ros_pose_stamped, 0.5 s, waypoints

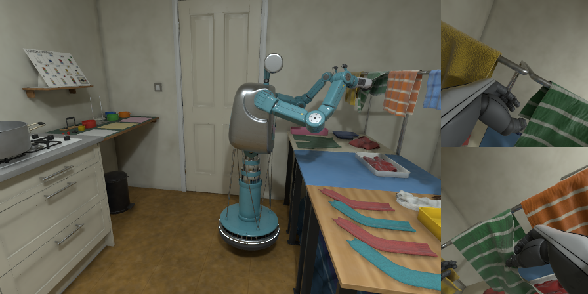R 625 -104 1252, 30 89 -34, 95 -31 0, 0, tips 15 42 126, 20 53 126, 3 49 126. L 687 155 1254, 41 -85 -34, -90 -43 0, 26, tips 15 -26 124, 21 -67 126, 4 -68 125. Base. Camera 74 -1643 1322, -17 94 -29, 98 18 0
right_pose: {position: {x: 0.6247, y: -0.1044, z: 1.2522}, orientation: {x: -0.663, y: -0.480, z: -0.466, w: 0.335}}
right_gripper: {position: 0.0000}
right_thumb: {thumb_x: 0.0147, thumb_y: 0.0420, thumb_z: 0.1257}
right_index: {index_x: 0.0199, index_y: 0.0526, index_z: 0.1263}
right_middle: {middle_x: 0.0030, middle_y: 0.0493, middle_z: 0.1262}
left_pose: {position: {x: 0.6870, y: 0.1548, z: 1.2544}, orientation: {x: 0.694, y: -0.435, z: 0.485, w: 0.306}}
left_gripper: {position: 0.0262}
left_thumb: {thumb_x: 0.0149, thumb_y: -0.0261, thumb_z: 0.1244}
left_index: {index_x: 0.0207, index_y: -0.0670, index_z: 0.1258}
left_middle: {middle_x: 0.0041, middle_y: -0.0678, middle_z: 0.1252}
base: {forward: 0.0000, left: 0.0000, turn_left: 0.000}

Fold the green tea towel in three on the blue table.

right_thumb: {thumb_x: 0.0174, thumb_y: 0.0658, thumb_z: 0.1169}
right_index: {index_x: 0.0196, index_y: 0.0355, index_z: 0.1193}
right_middle: {middle_x: 0.0043, middle_y: 0.0415, middle_z: 0.1220}
left_pose: {position: {x: 0.6866, y: 0.1497, z: 1.2380}, orientation: {x: 0.694, y: -0.435, z: 0.485, w: 0.306}}
left_gripper: {position: 0.0264}
left_thumb: {thumb_x: 0.0149, thumb_y: -0.0262, thumb_z: 0.1245}
left_index: {index_x: 0.0207, index_y: -0.0669, index_z: 0.1258}
left_middle: {middle_x: 0.0037, middle_y: -0.0682, middle_z: 0.1251}
